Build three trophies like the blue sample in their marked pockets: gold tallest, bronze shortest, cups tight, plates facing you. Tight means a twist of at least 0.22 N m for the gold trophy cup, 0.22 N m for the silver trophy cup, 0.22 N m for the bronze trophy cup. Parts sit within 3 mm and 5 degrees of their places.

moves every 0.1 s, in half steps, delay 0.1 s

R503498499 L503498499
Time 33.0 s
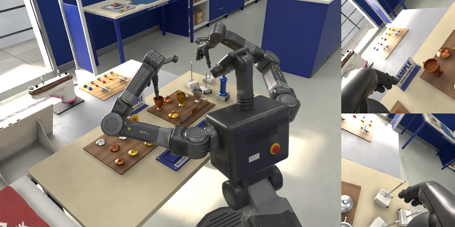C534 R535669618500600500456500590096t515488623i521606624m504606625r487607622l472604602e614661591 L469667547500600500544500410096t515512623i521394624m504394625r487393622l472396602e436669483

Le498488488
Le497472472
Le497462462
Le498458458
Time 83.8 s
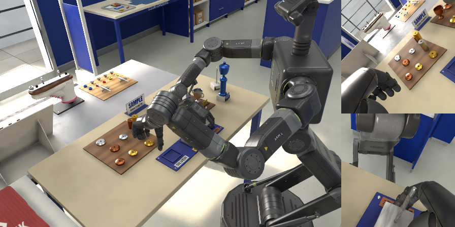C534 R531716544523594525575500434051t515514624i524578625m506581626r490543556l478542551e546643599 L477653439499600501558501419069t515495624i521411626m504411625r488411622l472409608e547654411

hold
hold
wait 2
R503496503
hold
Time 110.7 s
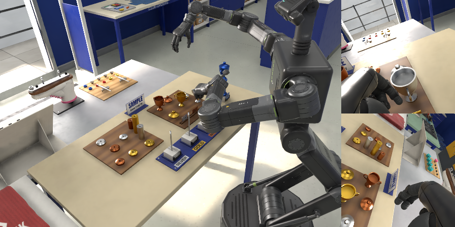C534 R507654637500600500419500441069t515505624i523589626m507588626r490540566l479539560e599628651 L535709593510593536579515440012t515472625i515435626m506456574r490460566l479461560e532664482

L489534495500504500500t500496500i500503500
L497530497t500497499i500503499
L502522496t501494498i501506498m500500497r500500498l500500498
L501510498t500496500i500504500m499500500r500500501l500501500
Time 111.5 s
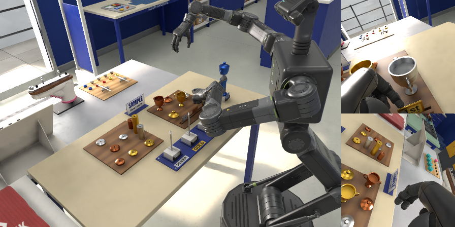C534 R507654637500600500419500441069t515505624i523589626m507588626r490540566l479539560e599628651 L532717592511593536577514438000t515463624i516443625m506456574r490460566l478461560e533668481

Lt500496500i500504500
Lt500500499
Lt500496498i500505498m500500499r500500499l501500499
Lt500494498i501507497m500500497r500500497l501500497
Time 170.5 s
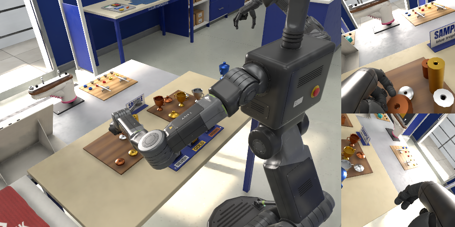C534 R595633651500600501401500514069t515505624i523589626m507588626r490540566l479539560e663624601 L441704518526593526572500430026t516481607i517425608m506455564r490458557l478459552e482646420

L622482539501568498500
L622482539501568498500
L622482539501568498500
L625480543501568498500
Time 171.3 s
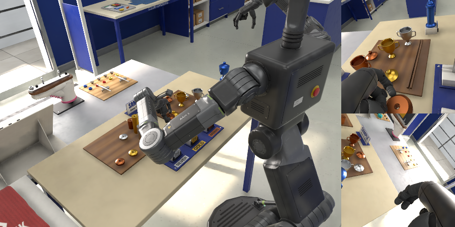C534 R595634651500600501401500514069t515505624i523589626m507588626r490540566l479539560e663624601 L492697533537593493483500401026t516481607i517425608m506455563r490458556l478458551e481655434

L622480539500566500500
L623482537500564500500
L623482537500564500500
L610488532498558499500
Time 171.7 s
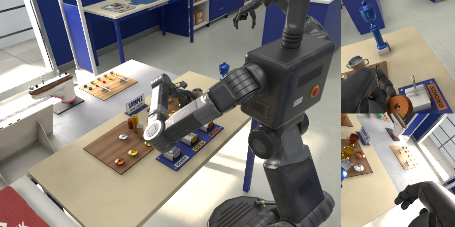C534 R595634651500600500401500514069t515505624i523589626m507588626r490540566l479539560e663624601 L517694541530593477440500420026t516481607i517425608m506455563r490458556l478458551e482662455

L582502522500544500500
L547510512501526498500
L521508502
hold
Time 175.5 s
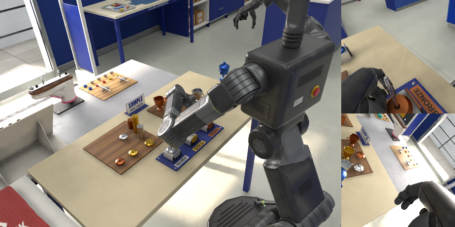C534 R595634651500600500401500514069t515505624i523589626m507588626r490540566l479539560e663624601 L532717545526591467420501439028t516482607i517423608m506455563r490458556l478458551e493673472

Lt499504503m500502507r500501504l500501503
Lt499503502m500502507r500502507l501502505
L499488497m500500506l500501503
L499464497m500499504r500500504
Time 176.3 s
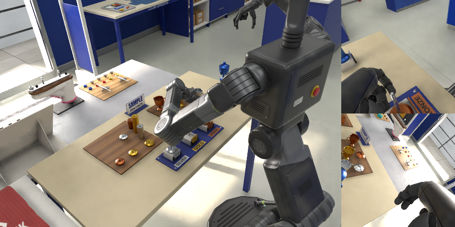C534 R595634651500600500401500514069t515505624i523589626m507588626r490540566l479539560e663624601 L532706545526591467420500439034t515487610i516419612m506457573r490460565l479461558e489669472

L460414483500484500500r500500501
L442446473500452500500
L425480466500422500500
L408506456502408501500
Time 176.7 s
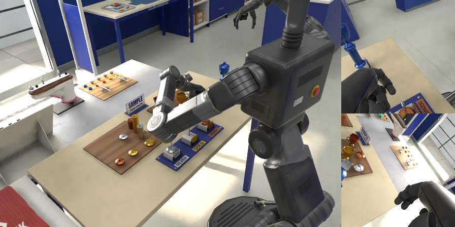C534 R595634652500600500401500514069t515505624i523589626m507588626r490540566l479539560e663624601 L525689542530591471430500428034t515487610i516419612m506457574r490459566l479461560e483663466

L396520453502406501500
L392526452501408503500
L395528455499408502500
L395530455498406504500
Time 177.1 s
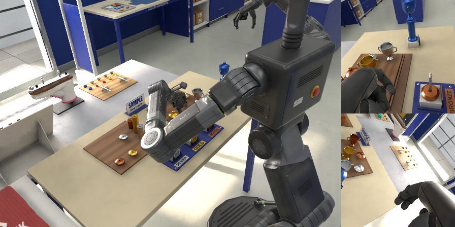C534 R595633651500600500401500514069t515505624i523589626m507588626r490540566l479539560e663624601 L504692535540591496489500401034t515487610i516419612m506457574r490459566l479461560e481657435

L396530453498406504500
L398528454500408504500
L401532456499408502500
L408540461499408502500
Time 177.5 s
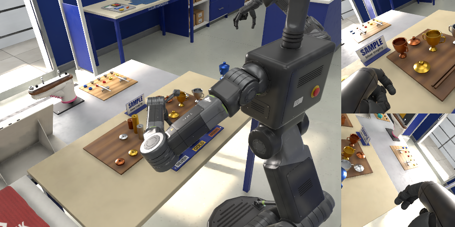C534 R595634651500600500401500514069t515505624i523589626m507588626r490540566l479539560e663624601 L482698526533592521553500416034t515487610i516419612m506457574r490459566l479461560e484647417

L423550467499418502500
L439566474497442503500
L460576483497468501500
L478576491497486501500
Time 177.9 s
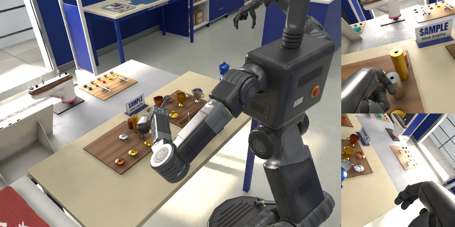C534 R595634651500600500401500514069t515505624i523589626m507588626r490540566l479539560e663624601 L465708520517592534590500456034t515487610i516419612m506457574r490459566l479461560e492657414

L492560494
L499532497
hold
hold
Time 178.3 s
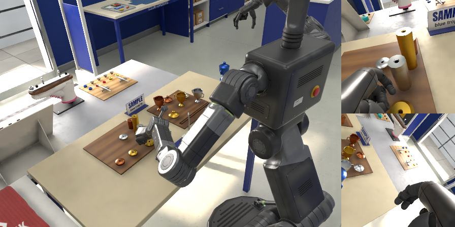C534 R595634651500600500401500514069t515505624i523589626m507588626r490540566l479539560e663624601 L462720519515593534592500461034t515487610i516419612m506457574r490459566l479461560e497664416

hold
L500500500
L500504500
L500510500
L500512500
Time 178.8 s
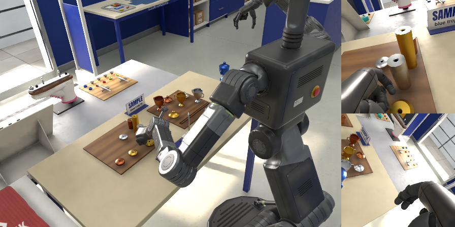C534 R595634651500600501401500514069t515505624i523589626m507588626r490540566l479539560e663624601 L462721519514593534592500461034t515487610i516419612m506457574r490459566l479461560e497665417

L500510500
L501510498
L501510498
L501510498
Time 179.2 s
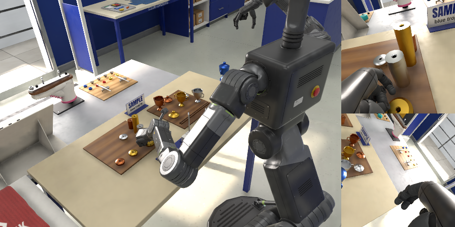C534 R595634651500600500401500514069t515505624i523589626m507588626r490540566l479539560e663624601 L462723519514593534592500461034t515487610i516419612m506457574r490459566l479461560e498666417

L500510500
L500510500
L500508500
L501498498
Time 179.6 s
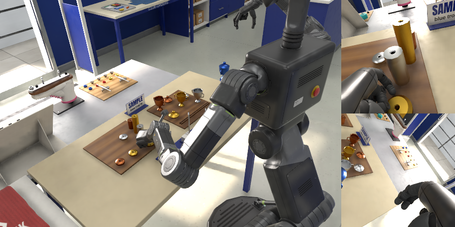C534 R595634651500600501401500514069t515505624i523589626m507588626r490540566l479539560e663624601 L462725519514593534592500461034t515487610i516420612m506457574r490459566l479461560e498667418

Li499499500
hold
hold
hold
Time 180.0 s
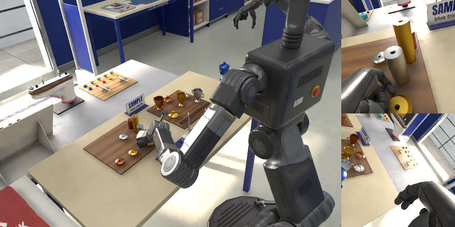C534 R595634651500600500401500514069t515505624i523589626m507588626r490540566l479539560e663624601 L462725519514593534592500461034t515487610i515419611m506457574r490459566l479461560e498667417

hold
L500500500t501495496i501505496
L498502499
L498504499t501496497
Lt501495499i501503499
L501500498i501505500
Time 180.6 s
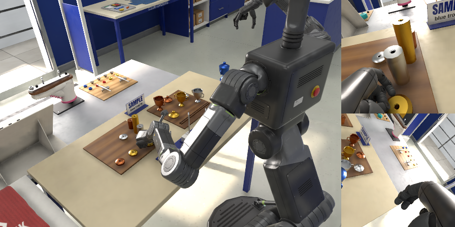C534 R595634651500600500401500514069t515505624i523589626m507588626r490540566l479539560e663624601 L462726519514593534592500461027t516482606i516424608m506457574r490459566l479461560e498667418

L501500498t499500500i500501500
Lt499499499i500502499m500500499r500500499l500500499
Lt500496499i501504498m500500497r500500497l501500497
Li500504499
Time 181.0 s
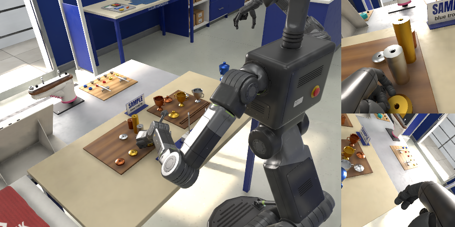C534 R595634651500600501401500514069t515505624i523589626m507588626r490540566l479539560e663624601 L462726519514593534592500461026t516482606i516425608m506457574r490459566l479461560e499667418

L501492498i500505499m500500497r500500497l501499497
L501484498m500500497r500500497l501500497
L502466501t500495499m500500497
L506450501503504499500m500500497r500500497l500500498
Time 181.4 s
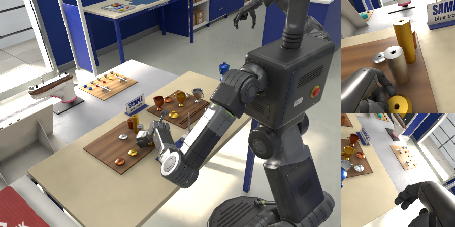C534 R595634651500600500401500514069t515505624i523589626m507588626r490540566l479539560e663624601 L462725519514593534592500461025t516481606i516425607m506456570r490460562l479460556e498667417

L522432501503520499500
L539420501500540500500m500500497r500499497l500500498
L559416504498560499500
L576420504498576499500m500500497r500499497l500499498
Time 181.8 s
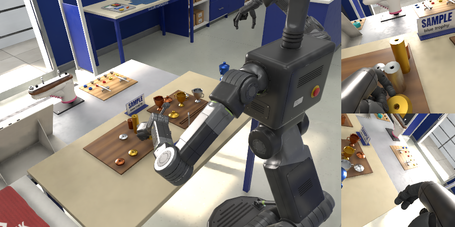C534 R595634651500600500401500514069t515505624i523589626m507588626r490540566l479539560e663624601 L467712519519593532586500449025t516481606i516425607m506456566r490460559l479460553e492657413

L585422506501582498500
L587422505501584498500
L589422505501584498500m500499499r500499499l500499499
L591420506501586498500
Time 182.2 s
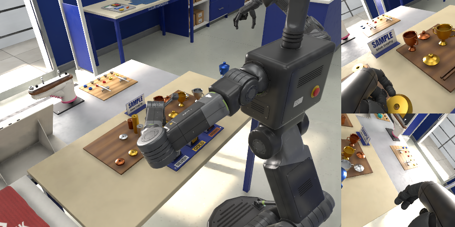C534 R595634651500600501401500514069t515505624i523589626m507588626r490540566l479539560e663624601 L484696520533593517547499412025t516481606i516425607m506456564r490459557l478460551e482636413

L592420509501586498500
L588426507501584498500
L576446506501574498500
L559472504499562497500
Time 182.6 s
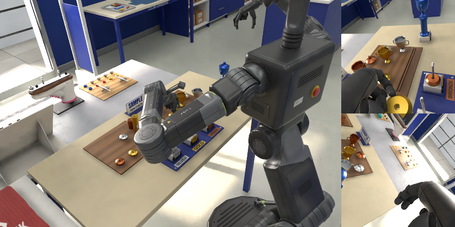C534 R595634651500600501401500514069t515505624i523589626m507588626r490540566l479539560e663624601 L502681520537593495489499401026t516481606i516425607m506455563r490458556l478459551e479641421

L536508502499536497500
L519530502501514498500
L508526497
hold
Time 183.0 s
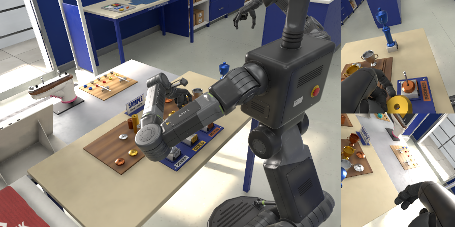C534 R595634652500600500401500514069t515505624i523589626m507588626r490540566l479539560e663624601 L511681521535592485461499408026t516481606i516425607m506455563r490458556l478459551e479648430

hold
hold
hold
L500498500496500494500
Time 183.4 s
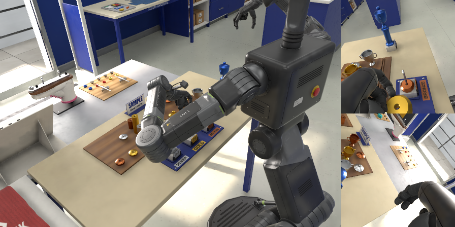C534 R595634651500600500401500514069t515505624i523589626m507588626r490540566l479539560e663624601 L511682520535592485461500408026t516481606i516425607m506455563r490458556l478459551e479649430

L500498500493500491500
L500502500
L501508498499500497500
L501512498
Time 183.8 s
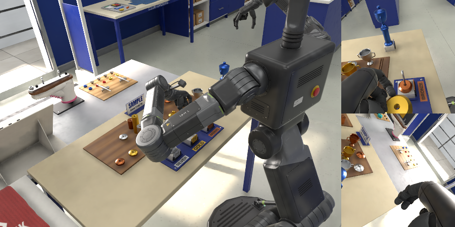C534 R595634651500600500401500514069t515505624i523589626m507588626r490540566l479539560e663624601 L511682520539590482461498408026t516481606i516425607m506455563r490458556l478459551e479650431

L501510498
L501510498
hold
L501502498
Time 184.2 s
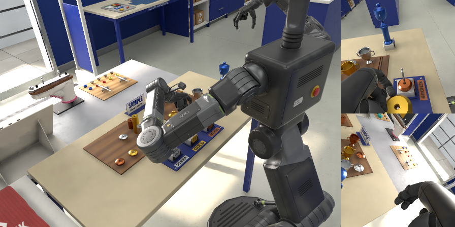C534 R595634651500600500401500514069t515505624i523589626m507588626r490540566l479539560e663624601 L511685520539590482461499408026t516481606i516425607m506455563r490458556l478459551e479651431

hold
hold
L501518498
L501538498
L501552498
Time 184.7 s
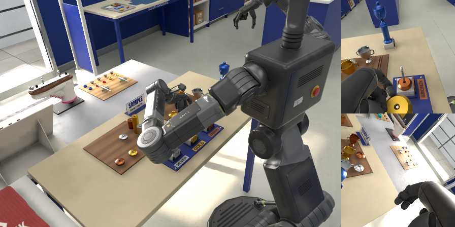C534 R595634651500600500401500514069t515505624i523589626m507588626r490540566l479539560e663624601 L511688520539590482461499408026t516481606i516425607m506455563r490458556l478459551e480651431

L499556497
L501558498
L501558498
L501558498
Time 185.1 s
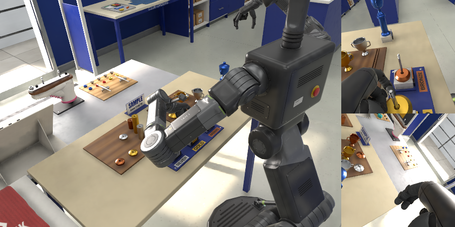C534 R595634651500600500401500514069t515505624i523589626m507588626r490540566l479539560e663624601 L511700520539590482461499408026t516481606i516425607m506455563r490458556l478459551e482655430

L499558497
L499556497
L499550497
L501538498
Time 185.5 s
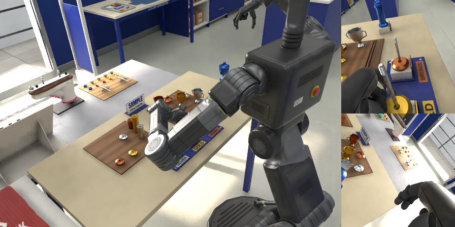C534 R595634651500600500401500514069t515505624i523589626m507588626r490540566l479539560e663624601 L511712520539590482461499408026t516481606i516425607m506455563r490458556l478459551e485660431

L501526498t500497499i500503499r500499500
L500514500t500499500i500501500
L501506498t500501500i500499500r500501500
Lr500501500
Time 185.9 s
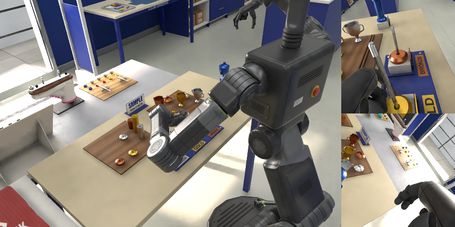C534 R595634651500600500401500514069t515505624i523589626m507588626r490540566l479539560e663624601 L511717520539590482461499408026t516481606i516425607m506455563r490457556l478459551e487662432

Lt500502501i500497500
Lt499503502i499497501
Lt499505504i499495504m500501503r500501502l500501501
Lt499504503m500500506r500503503l501502505
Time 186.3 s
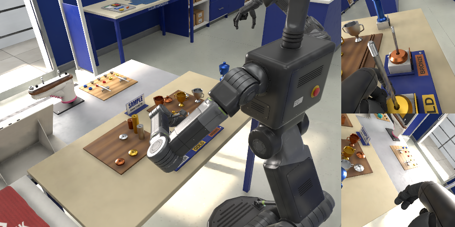C534 R595634651500600500401500514069t515505624i523589626m507588626r490540566l479539560e663624601 L511717520539590482461499408030t516483608i516422608m506456563r490458556l478459551e487663432

Lm500502507r500501506
L500486500m500500506
L500464500m500500505r500500503l500500502
L500436500r500500502l500500502
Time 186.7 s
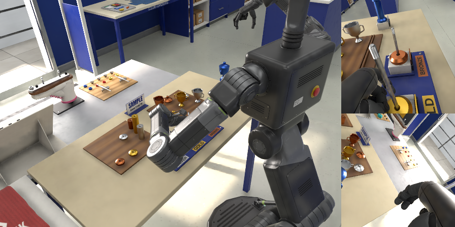C534 R595634651500600500401500514069t515505624i523589626m507588626r490540566l479539560e663624601 L511715520539590482461499408034t515487610i515419611m506457571r490460562l479461556e486662431

L501414498m500500502r500500502
L501400498m500500501r500500502l500500502
L501396498r500500502
L501396498l500500502
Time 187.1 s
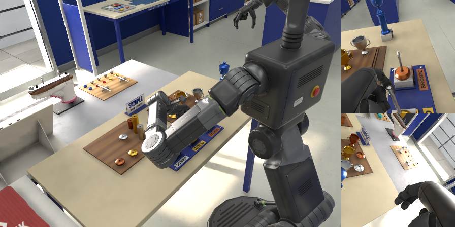C534 R595634651500600500401500514069t515505624i523589626m507588626r490540566l479539560e663624601 L511698520539590482461499408034t515487610i515419611m506457574r491460564l478461558e483656430

L501396498
L501402498r500500501
L501418498
L501444498
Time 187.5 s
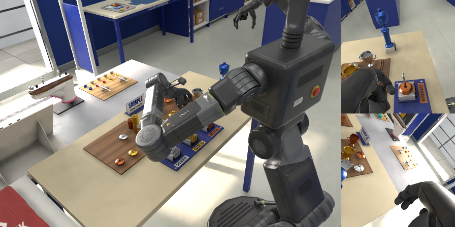C534 R595634651500600500401500514069t515505624i523589626m507588626r490540566l479539560e663624601 L511677520539590482461499408034t515487610i515419611m506457574r491460566l478461559e479649431

L501472498
L499492497
hold
hold
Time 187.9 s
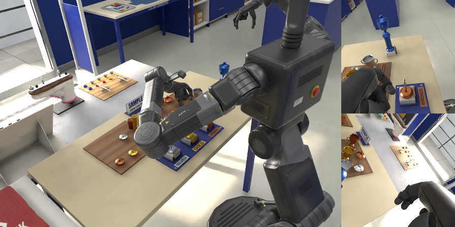C534 R595634651500600500401500514069t515505624i523589626m507588626r490540566l479539560e663624601 L511672520539590482461499408034t515487610i515419611m506457574r491460566l478461560e477647432

Lt500501500i500499501m500500501
Lt501504506i501494507m499499510
Lt503512512i503485513m498490531
Lt499519512i505482511m499462546
Lt500519507i507486506m500447540
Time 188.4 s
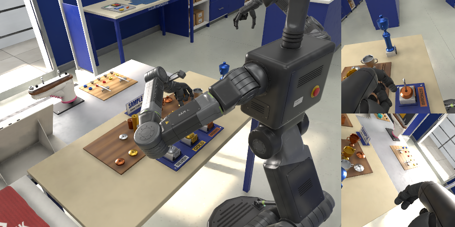C534 R595634651500600500401500514069t515505624i523589626m507588626r490540566l479539560e663624601 L511672520539590482461499408050t517495620i517407622m505453596r491460566l478461560e477647432

Lm502449519
Lt500505500i504496500m502473503
Lt499502499m501487499
hold
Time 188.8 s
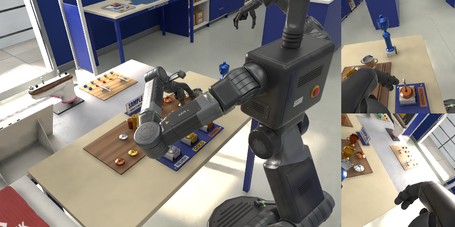C534 R595634651500600500401500514069t515505624i523589626m507588626r490540566l479539560e663624601 L511672520539590482461499408096t516511623i524395625m506398625r491460566l478461560e477647432

L490500502501502503500t499495501i500505501m500506500
L470506509502504505500t500488502i500511501m500512500
L445514518505506509500t500487501i500510500m500512500
L419522526507510514500t500490501m500512500
